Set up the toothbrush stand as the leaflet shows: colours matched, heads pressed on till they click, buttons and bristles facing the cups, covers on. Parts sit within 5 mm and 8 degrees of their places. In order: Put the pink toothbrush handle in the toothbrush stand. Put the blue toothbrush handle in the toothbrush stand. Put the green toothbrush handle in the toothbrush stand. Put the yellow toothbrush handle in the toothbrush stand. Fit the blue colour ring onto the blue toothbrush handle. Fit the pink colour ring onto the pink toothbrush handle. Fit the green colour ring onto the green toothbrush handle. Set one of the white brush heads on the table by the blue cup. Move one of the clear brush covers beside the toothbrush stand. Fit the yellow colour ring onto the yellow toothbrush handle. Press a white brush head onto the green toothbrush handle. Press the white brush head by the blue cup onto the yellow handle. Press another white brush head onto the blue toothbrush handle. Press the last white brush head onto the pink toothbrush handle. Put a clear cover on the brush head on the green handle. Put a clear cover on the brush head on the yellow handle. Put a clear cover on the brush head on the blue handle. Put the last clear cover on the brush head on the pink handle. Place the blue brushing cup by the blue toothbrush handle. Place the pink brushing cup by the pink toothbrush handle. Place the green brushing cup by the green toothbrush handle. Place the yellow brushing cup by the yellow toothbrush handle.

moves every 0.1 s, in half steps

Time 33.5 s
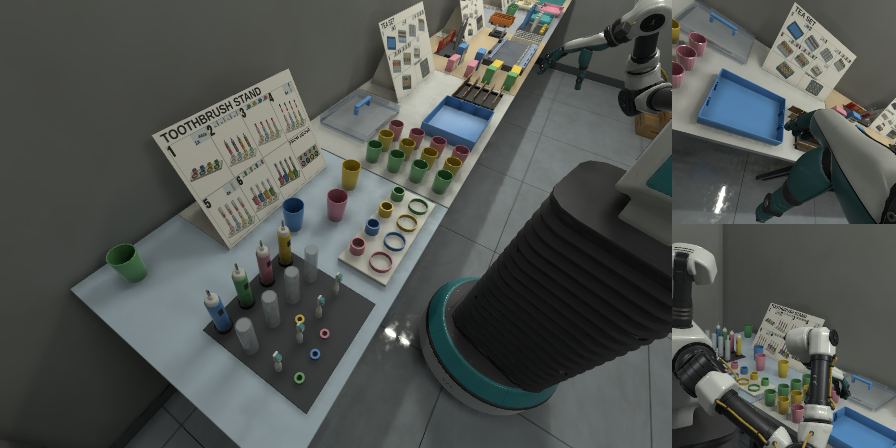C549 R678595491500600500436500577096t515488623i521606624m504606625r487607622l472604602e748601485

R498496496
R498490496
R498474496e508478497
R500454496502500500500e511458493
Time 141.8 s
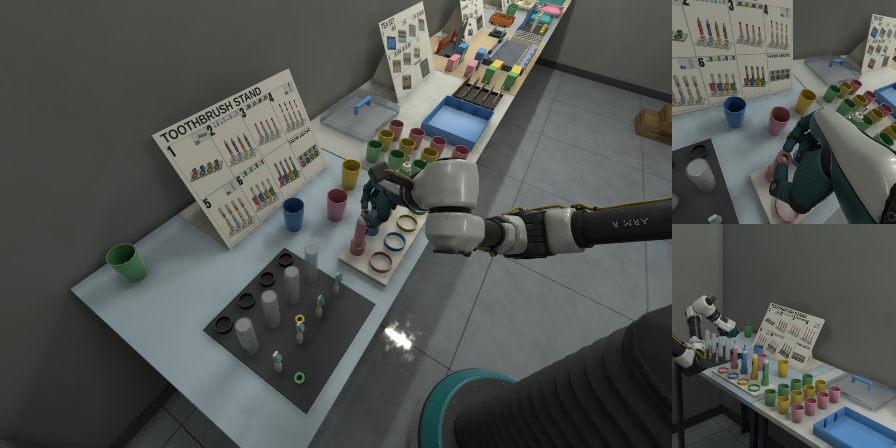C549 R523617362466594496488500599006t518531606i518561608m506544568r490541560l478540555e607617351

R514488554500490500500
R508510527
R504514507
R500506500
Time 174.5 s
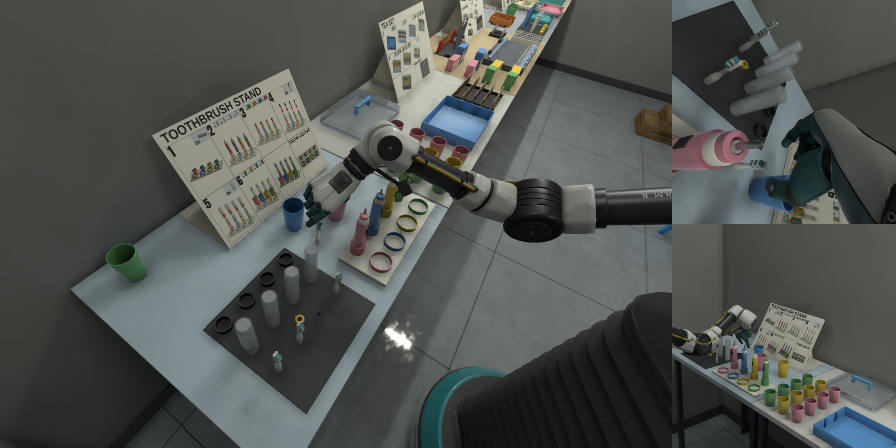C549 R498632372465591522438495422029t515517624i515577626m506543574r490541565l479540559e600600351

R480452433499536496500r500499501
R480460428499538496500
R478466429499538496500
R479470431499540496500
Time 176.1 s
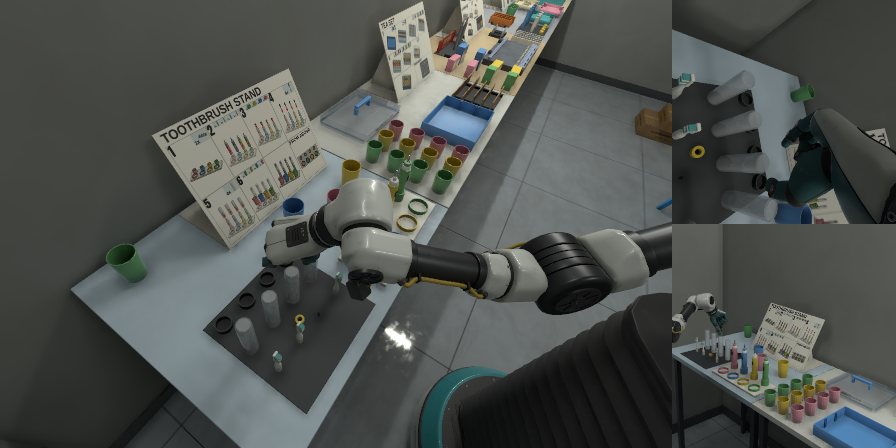C549 R486623334495594534401500484029t515516624i515577626m507543574r490540566l479540560e589593313

R503518498
R503542498
R504556499
R503548500
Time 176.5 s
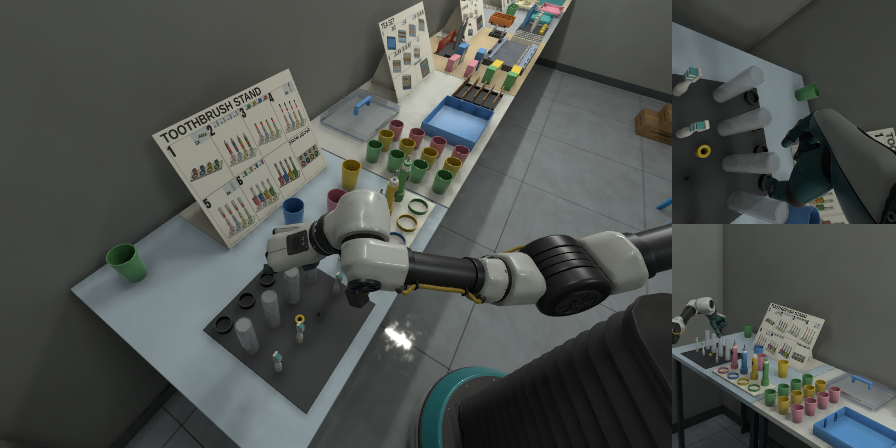C549 R486630334495594534401500484029t515516624i515577626m507543574r490540566l479540560e590595313

R502528499
R503510498
hold
R503496498t500505500i500494500
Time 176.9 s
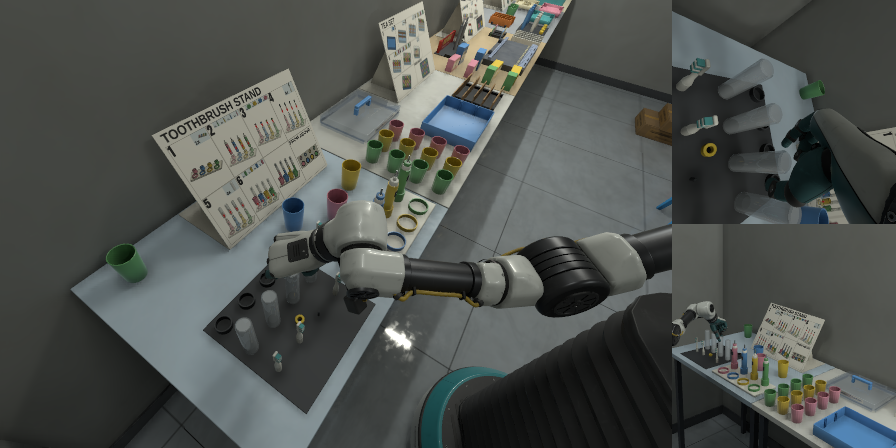C549 R486634334494594534401500484029t515516624i515577626m507543574r490540566l479540560e591596313

hold
Rt500505500i500494500
Rt500504500i500494500
Rt500504500i500494500
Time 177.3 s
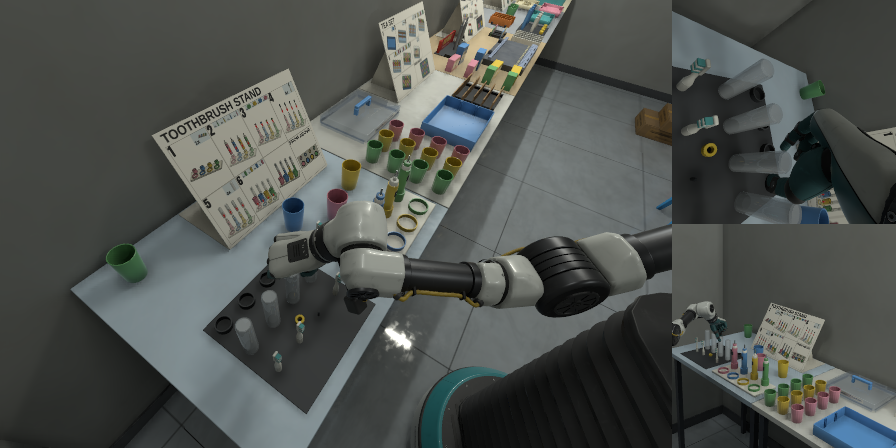C549 R486634334494594534401500484020t515522624i515570626m507543574r490540566l479540560e591596313

Rt500504500i500494500
Rt500504500i500494500
Rt500501500i500497499
Rt500504499i501494498m500500499r500500499l500500499
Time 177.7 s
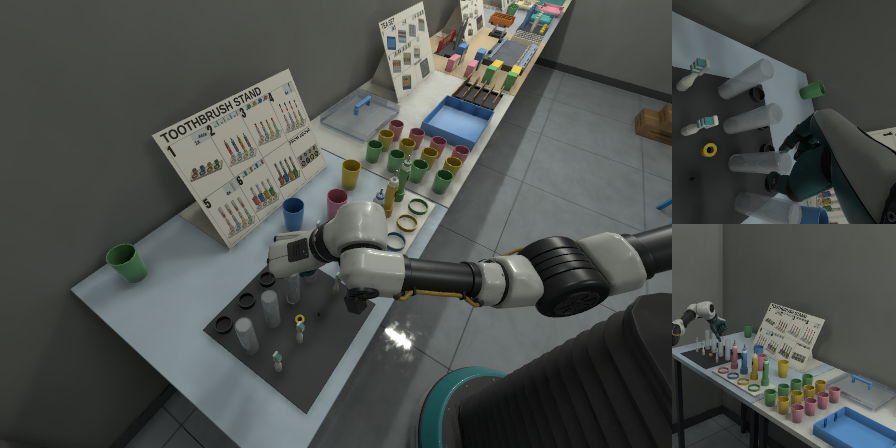C549 R486634334494594534401500484015t515524625i515566626m507543574r490540566l479540560e591596313

Rt501509498i502490497m500500497r500500497l500500497
Rt501513497i502489497l501500497
Rt501512497m500500497r500500497
Rt501512497i501489497m500500497r500500497l501501498
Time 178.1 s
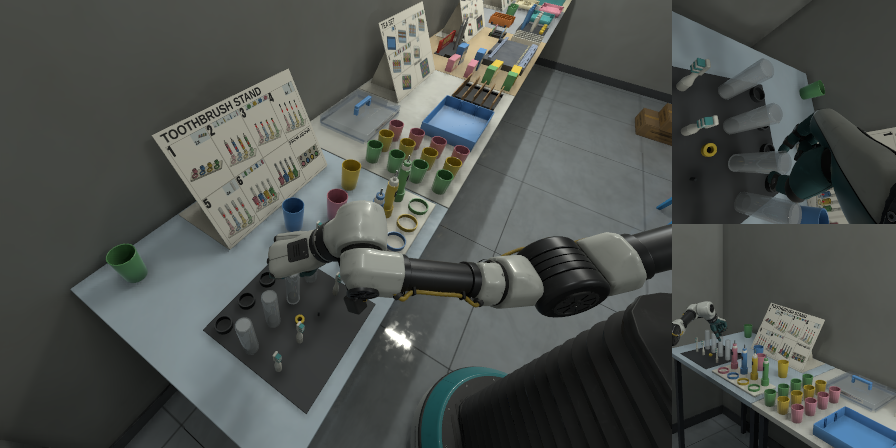C549 R486634334494594534401500484014t515525624i516564625m507543571r490540563l479540557e591596313

Rm500500497l500500498
Rm500500497r500500497l500500498
Rm500500497l500500498
R503488498m500500497r500501497l500501498
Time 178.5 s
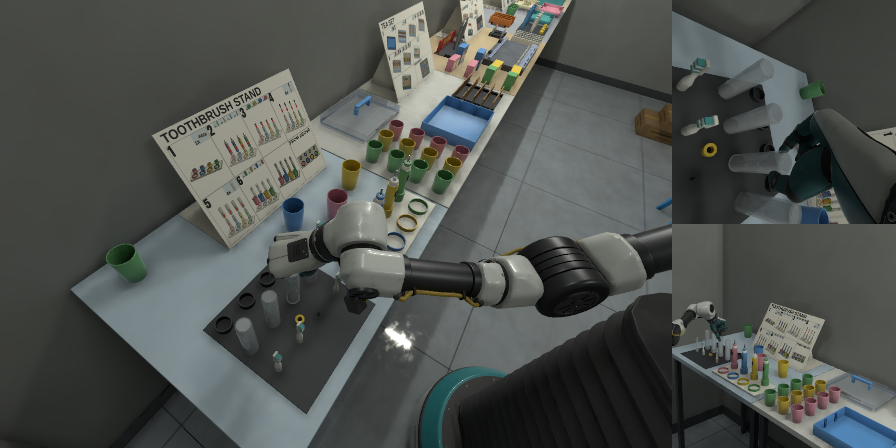C549 R486634334494594534401500484014t515525624i515564625m507543567r490540560l479540554e591596313

R503470498
R503446498500504500500m500500497l500501498
R503420498500508500500m500501498r500501498
R509400498500514500500
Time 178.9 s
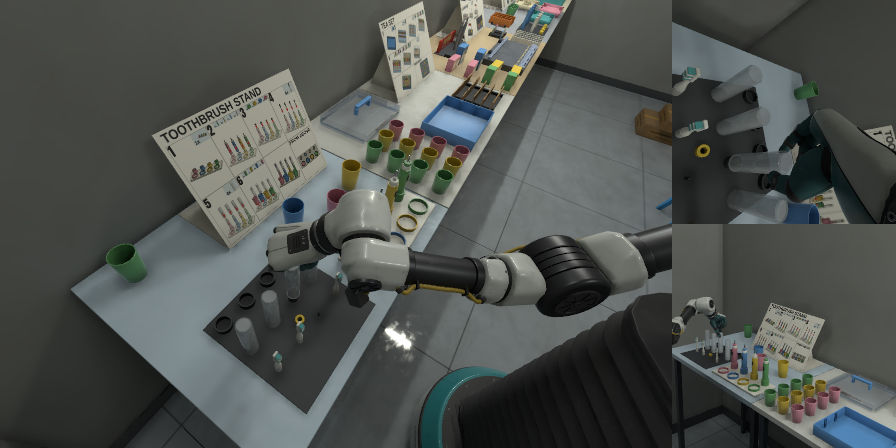C549 R487626334495594534401500486014t515525624i515564625m507544564r490541557l478541552e590594313

R521392502500518500500
R539402506500520500500m500501499r499502499l500501499
R560426508500522500500
R577458520502524499500
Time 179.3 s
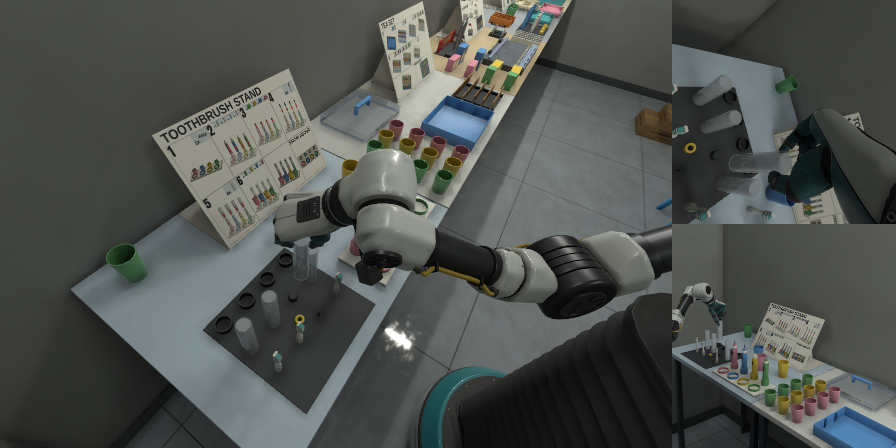C549 R493609335499594534400499498014t515525624i515564625m507545563r490543556l478542551e589593311

R586480539502526499500
R576496563500526497500
R554504584500526497500
R531520589500526497500
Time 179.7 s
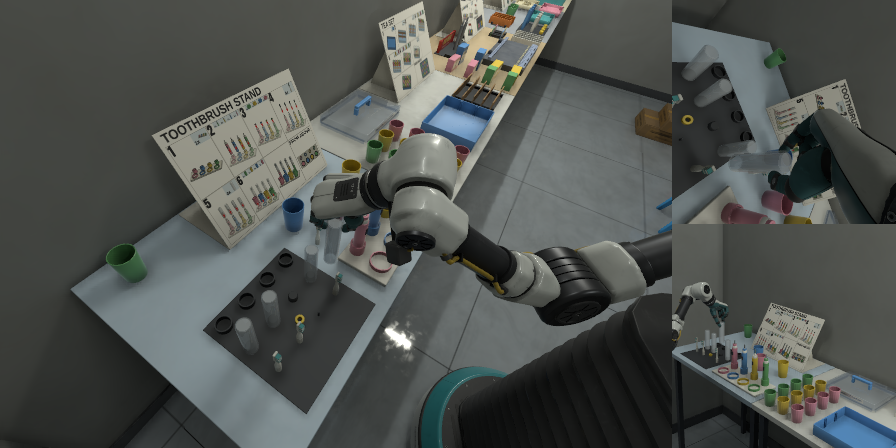C549 R506607345504594534401500514014t515525624i515564625m507545562r490543555l478542551e594601313

R516546575502524499500
R508576551502522499500
R505596531500522500500
R503596515500520500500
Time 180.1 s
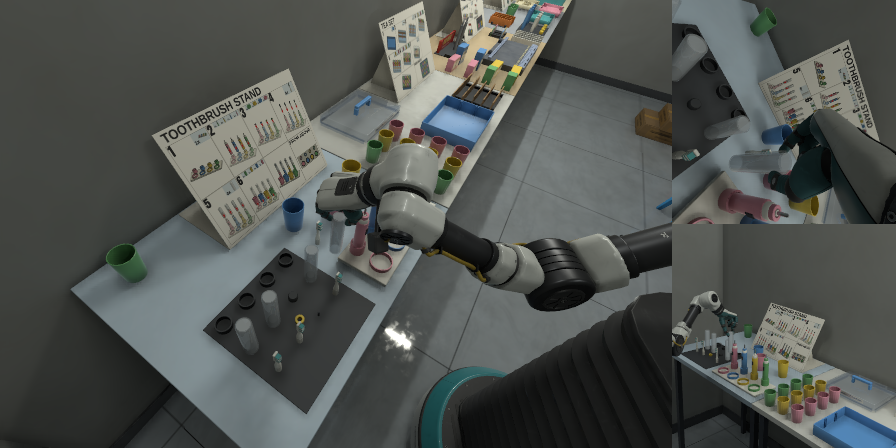C549 R508617356510594533404501527014t515525624i515564625m507545562r490543555l478542551e597605320

R502582506500514500500
R501552502
R502524499
R503504498501502502500
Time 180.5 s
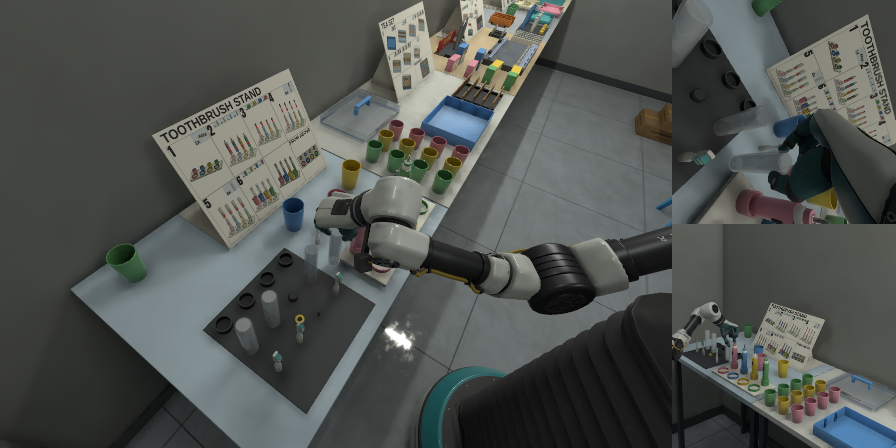C549 R508631358513594532406501535014t515525624i515564625m507545562r490543555l478542551e600608320

R503496498
hold
R502496499
R502502499
